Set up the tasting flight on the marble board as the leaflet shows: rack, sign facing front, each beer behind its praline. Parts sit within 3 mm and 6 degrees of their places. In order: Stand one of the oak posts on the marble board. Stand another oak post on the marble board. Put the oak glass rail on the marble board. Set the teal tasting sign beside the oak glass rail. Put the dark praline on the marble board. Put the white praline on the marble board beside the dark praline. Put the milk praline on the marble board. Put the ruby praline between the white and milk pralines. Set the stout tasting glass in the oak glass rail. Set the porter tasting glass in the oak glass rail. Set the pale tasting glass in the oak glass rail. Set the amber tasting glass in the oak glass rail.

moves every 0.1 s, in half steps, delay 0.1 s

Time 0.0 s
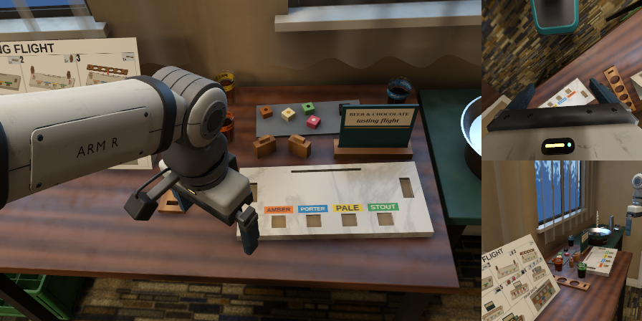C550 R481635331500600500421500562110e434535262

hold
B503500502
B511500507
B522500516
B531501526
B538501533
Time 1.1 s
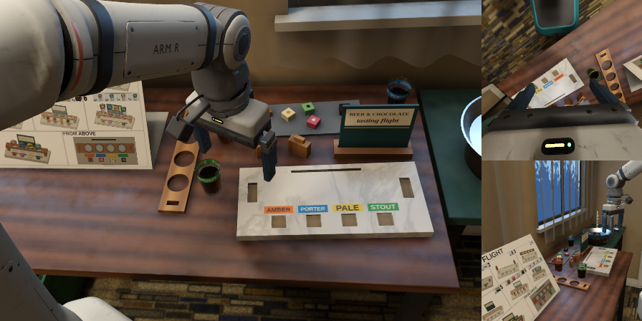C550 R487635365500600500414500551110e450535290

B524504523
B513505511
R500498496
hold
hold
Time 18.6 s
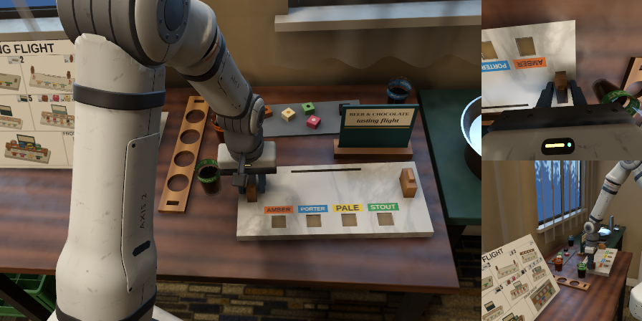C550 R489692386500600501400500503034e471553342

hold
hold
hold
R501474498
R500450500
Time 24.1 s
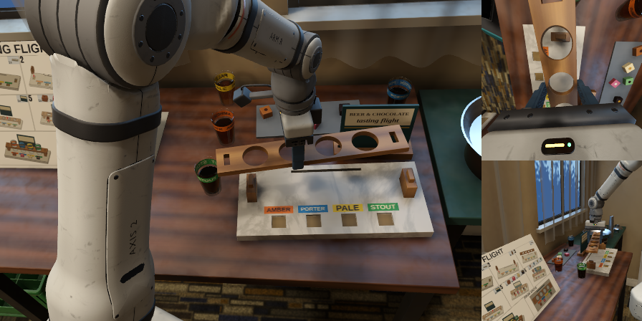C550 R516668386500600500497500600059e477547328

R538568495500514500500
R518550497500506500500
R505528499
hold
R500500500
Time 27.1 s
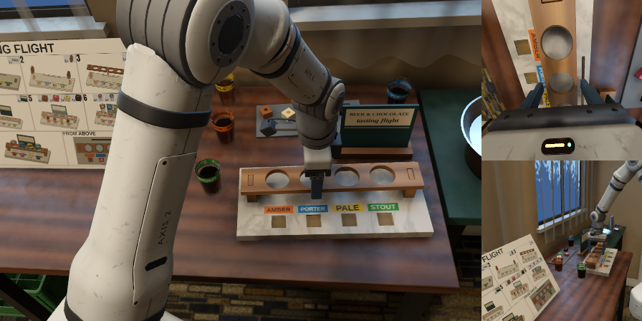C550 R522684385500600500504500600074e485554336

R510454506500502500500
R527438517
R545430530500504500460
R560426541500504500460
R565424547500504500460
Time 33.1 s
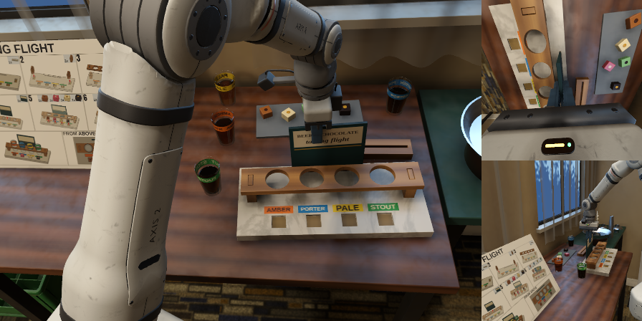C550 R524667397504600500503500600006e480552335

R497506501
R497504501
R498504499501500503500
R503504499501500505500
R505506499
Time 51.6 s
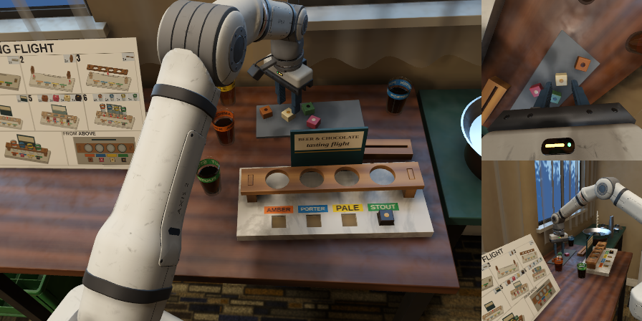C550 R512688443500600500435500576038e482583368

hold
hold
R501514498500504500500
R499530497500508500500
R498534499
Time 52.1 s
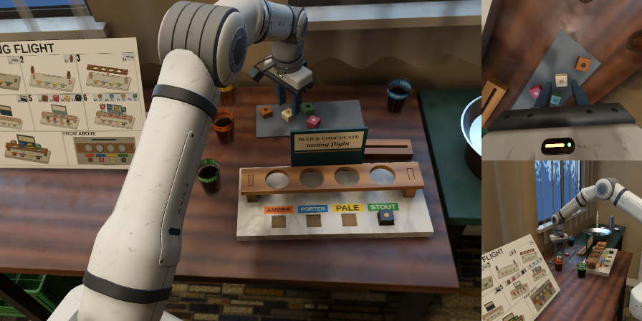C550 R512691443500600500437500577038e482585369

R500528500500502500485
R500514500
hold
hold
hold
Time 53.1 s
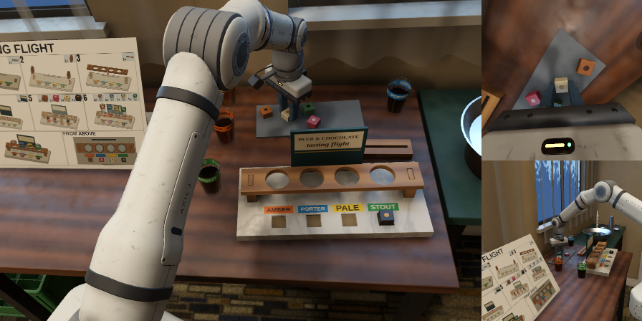C550 R512693443499600500437500578026e482586369

R507424469500490500500
R513416447500484500500
R520412432500480500500
R522414422500476500500
R524418418498474499500
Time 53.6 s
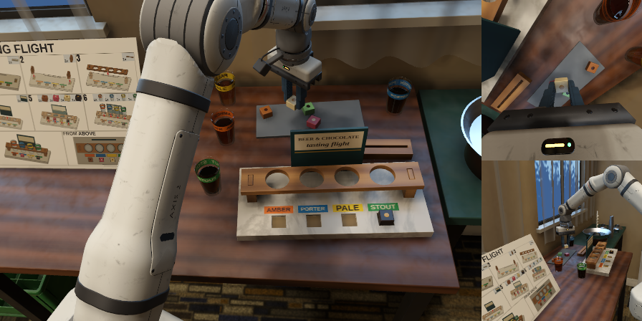C550 R516671429500600501426499567026e481567354

R525422417497472501500
R526430411497472501500
R527440404500472500500
R529456398500472500500
R528476395497472501500
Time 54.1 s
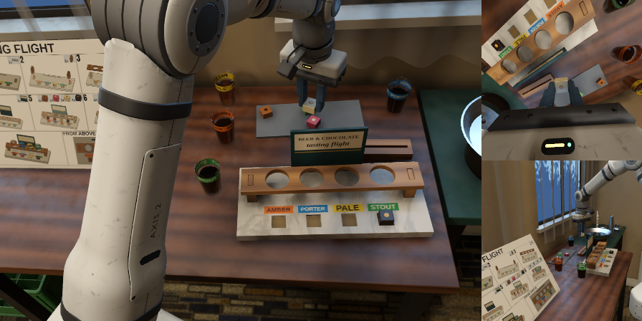C550 R524653404500600501411500545026e479550334

R528504395497472501500
R527526397498472499500
R530544401498472499500
R530560408498474499500
R530578420500474500500
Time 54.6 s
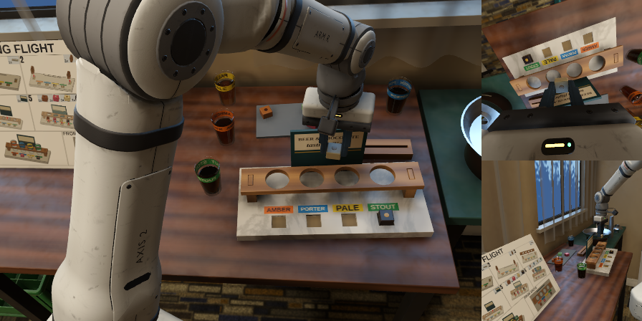C550 R531661376500600500402500520026e481546322

R530590434500476500500
R526596457498480499500
R521594477498484499500
R512578491
R505554496500498500500
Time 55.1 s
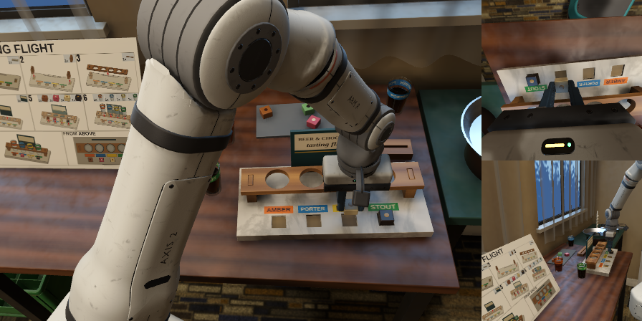C550 R537686366500600499400500504026e494554327

R501526498
hold
hold
hold
hold
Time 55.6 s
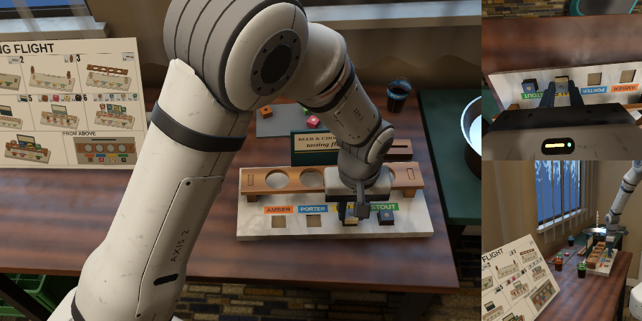C550 R538689365500600500400500503026e496555329

R499502502
R498506503500498500500
R498508503
R499508502
R500508500
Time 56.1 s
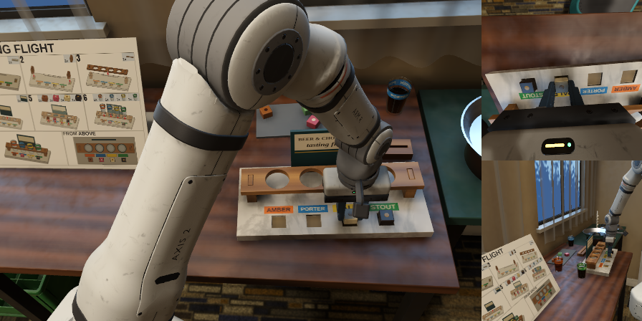C550 R537691366500600500400500503026e497556330

R500510500
hold
R500502500
hold
hold
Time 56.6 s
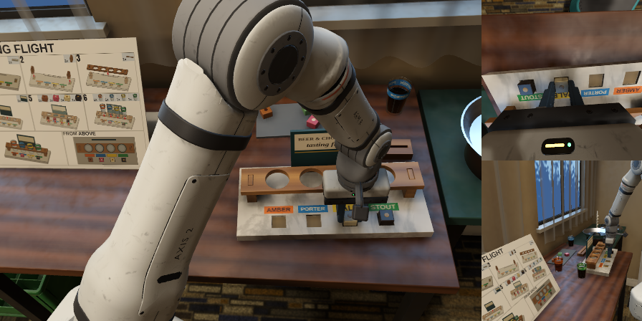C550 R537692366500600499400500503026e497557330

R500500500500500500509
hold
hold
hold
hold
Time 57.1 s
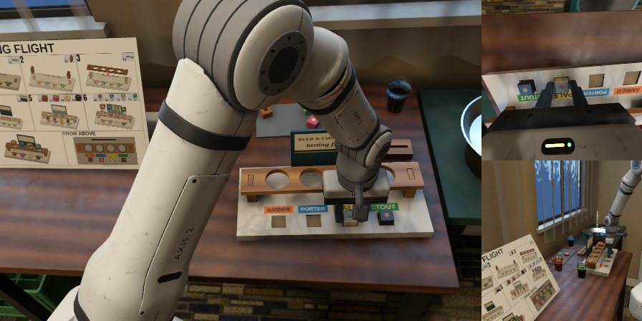C550 R537692366500600499400500503035e497557330

hold
R500478500500500500504
R498454503
R489436514500498500500
R482426526
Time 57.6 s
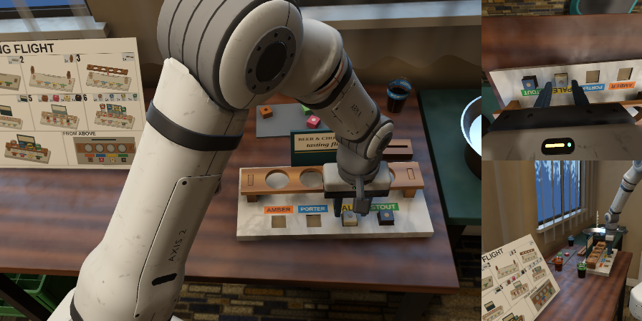C550 R536684367500600500400500502039e493553327

R472416542500496500500
R462410554500494500500
R460412567500492500500
R458420573500492500500
R456434581500492500500
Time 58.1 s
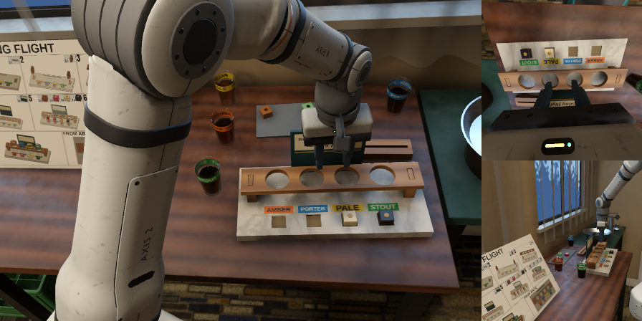C550 R527661383500600499400500496039e479546325

R455450590499490502500
R455478597499488502500
R456504600502486501500
R456528600502486501500
R457544598502488501500
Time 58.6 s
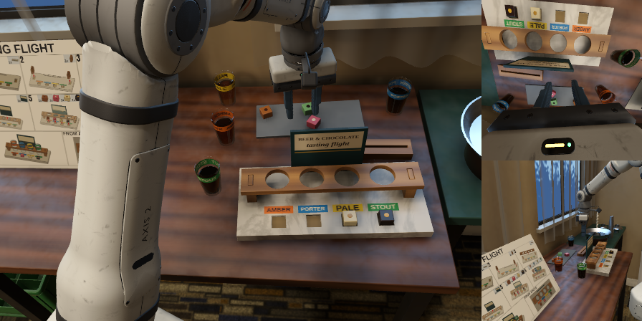C550 R515657409500600499401500485039e476552338

R459556595502488501500
R460564593502486501500
R462570589500486500500
R463572588500488500500
R465572582503488499500
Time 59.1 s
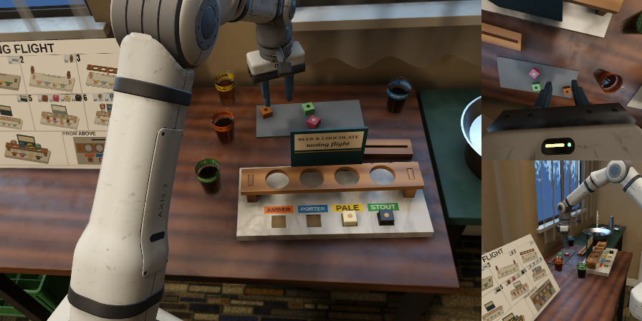C550 R504674435500600498404499473039e476569359

R468570572503490499500
R479560550502492501500
R490546529
R496524511503498499500
hold
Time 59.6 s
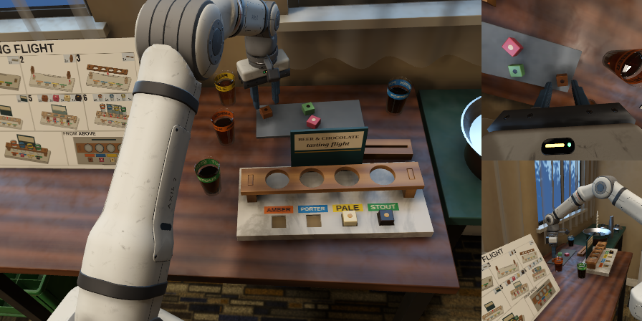C550 R499688447500600499406500467039e475582370

hold
hold
hold
hold
R501516498500498500500
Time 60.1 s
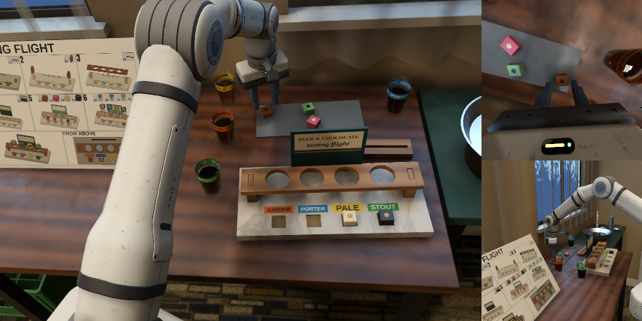C550 R499688447500600500406500467039e475582370

R500530500500496500500
R500534500
R500526500500500500484
R501514498
hold
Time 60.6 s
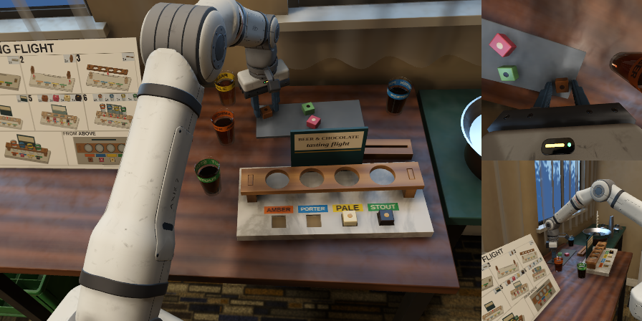C550 R499695447500600499406500466032e475586372

R500498500
hold
hold
hold
hold
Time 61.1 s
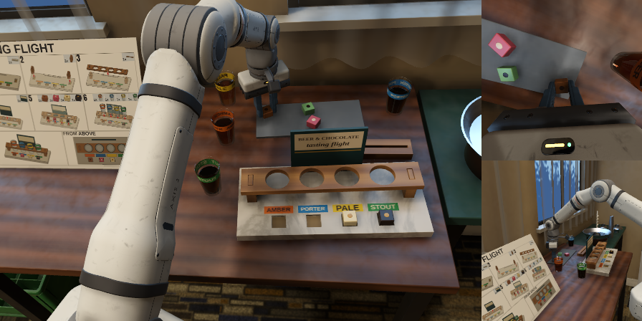C550 R499695447500600499406500466025e475586372

R500474496
R498452487
R496442460500504500500
R496446432500510500500
R497450409500512500500
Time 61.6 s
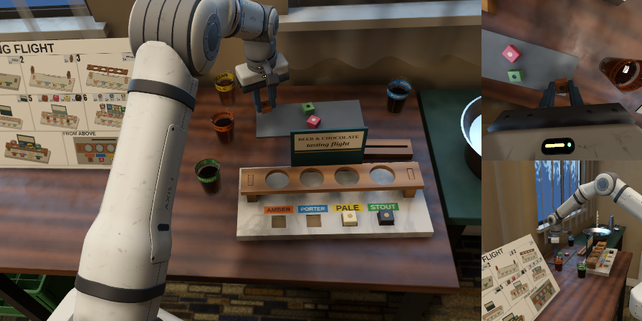C550 R498684439500600500405500469025e474574364

R495454396500514500500
R496458390499514502500
R498462387499514502500
R500468388498514499500
R502474389498514499500
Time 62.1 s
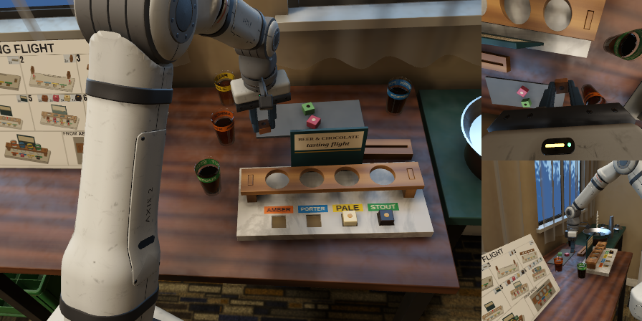C550 R497673409500600500402500482025e471553343

R505480388497514501500
R507486388497516501500
R508492386499516502500
R511500390500514500500
R513518405498512499500
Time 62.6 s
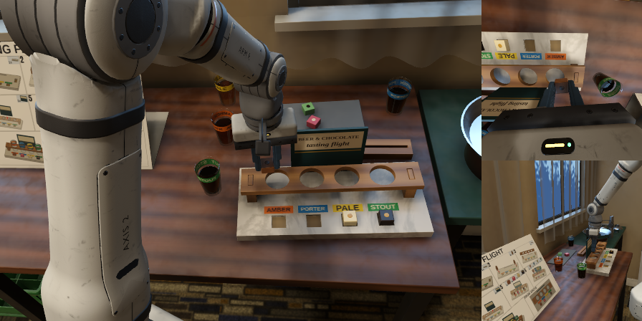C550 R499670378500600500400500496025e469542323

R514538427498512499500
R515562455497510501500
R513578478497506501500
R507570492
R501550498
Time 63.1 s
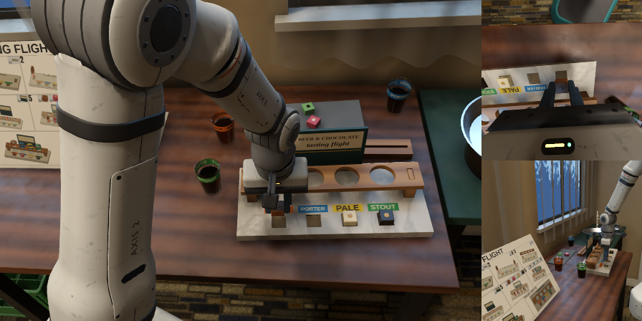C550 R502686367499600499400499503025e476547328

R500526500501500498500
hold
hold
hold
hold
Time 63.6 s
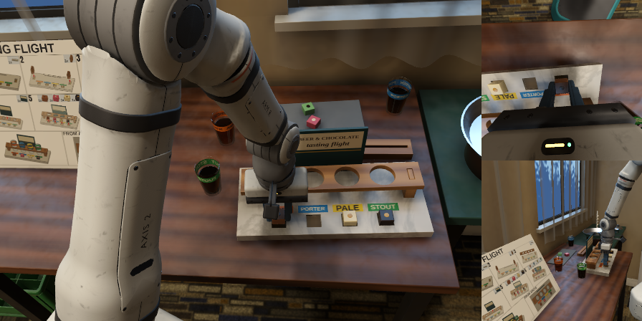C550 R502689367500600499400500503025e478548331

R501502498
R500506496
R499508497
R500508500
R500508500
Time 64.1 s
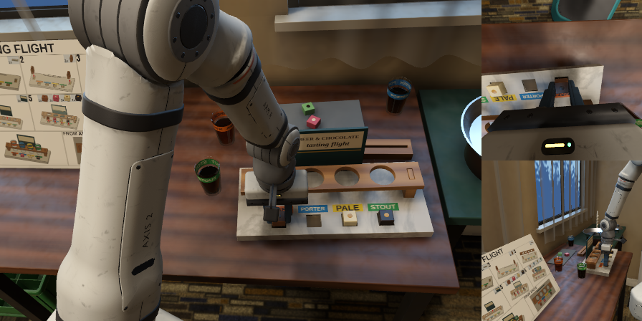C550 R502691367500600499400500503025e479549332

R500510500
hold
R500502500
hold
hold
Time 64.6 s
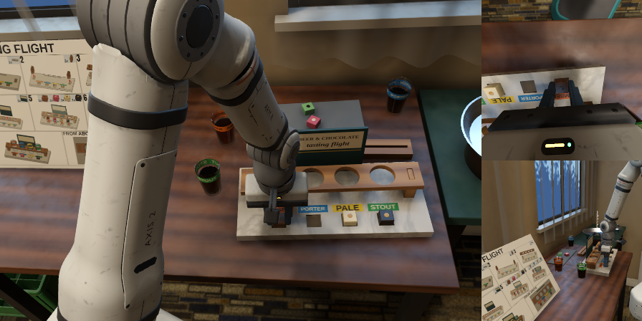C550 R502692367500600499400500503025e479550333

R500500500500500500510
hold
hold
hold
hold
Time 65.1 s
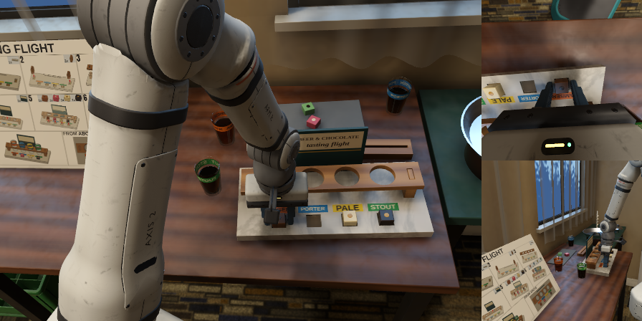C550 R502692367500600499400500503035e479550333

hold
R500478500500500500503
R496454502500498500500
R488436512500490500500
R482430526500480500500
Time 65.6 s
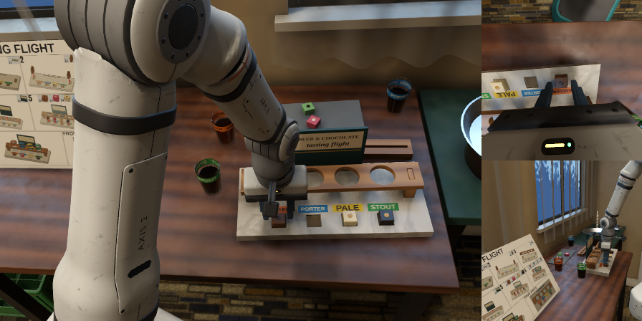C550 R501684368500600499400500500038e475545327

R475440553500470500500
R471456578499462502500
R478478601499456502500
R489496615500454500500
R508508615502454501500
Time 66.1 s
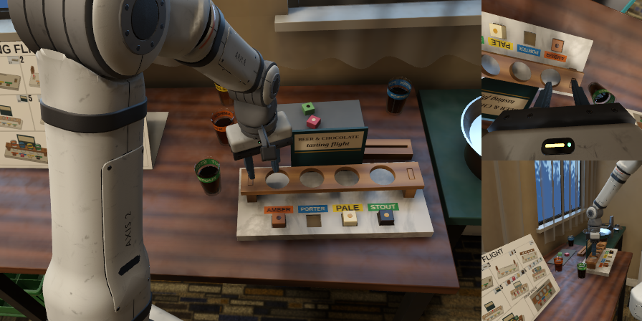C550 R496674390500600499407500464038e470547333

R527514610502456501500
R547522603500460500500
R562526598500462500500
R573528591502466501500
R580528584503468499500
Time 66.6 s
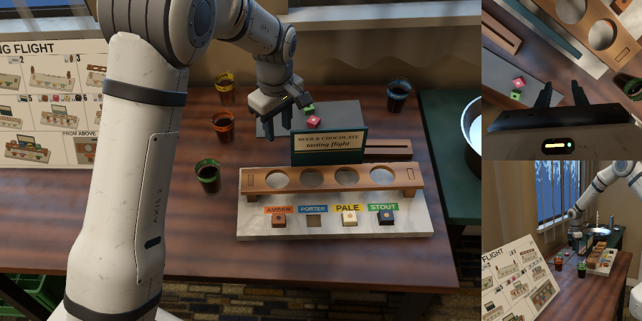C550 R509680418500600499427499432038e479563352

R583528579503472499500
R579528571501476498500
R561528551501484498500
R537526532503490499500
R518514513
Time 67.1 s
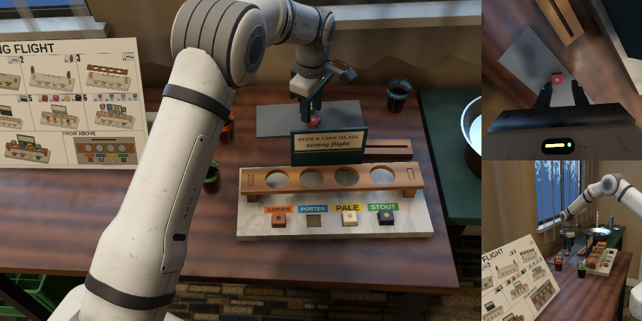C550 R526687435500600499442499419038e489581363

R507504504
R500500500500500500500
hold
hold
hold
